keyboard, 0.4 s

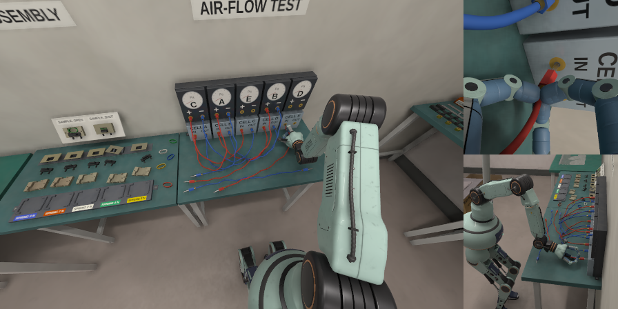R 331 657 649, -4 32 95, 62 -73 28, 1, tips 0 -9 129, 6 4 128, -8 5 129. Base. Head -10 54. Camera 693, 0 81 59, 100 0 0

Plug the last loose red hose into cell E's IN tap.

> r7 w6 z13 thumb 0 3 -2 index -3 -1 -4 middle 2 -1 -3
